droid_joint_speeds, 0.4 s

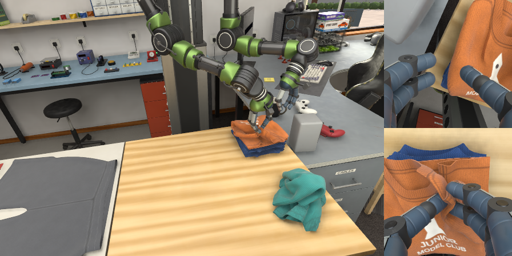R joints -47 24 54 39 -54 114, 425 232 119, 0 3 -100, 10 -99 -3, 0, tips 0 -8 146, 12 7 148, -12 6 147. L joints 44 -8 100 41 -107 75, 348 374 157, 2 -5 -100, 37 -93 5, 26, tips 0 22 146, 12 -21 147, -12 -21 146. Torso joints 836. Base. Camera 1134 -121 632, -83 9 -55, 15 99 -7

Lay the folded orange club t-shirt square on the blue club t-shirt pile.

[0.14, -0.23, 0.36, 0.18, -0.09, -0.10, 1.00, 0.000, 0.000, 0.000, 0.000, 0.000, 0.000, 0.000, 0.000, 0.000, 0.00, 0.00, 0.00, 0.00, 0.00, 0.00, 0.80, 0.000, 0.000, 0.000, 0.000, 0.000, 0.000, 0.000, 0.000, 0.000, 0.000, 0.000, 0.000, 0.000]
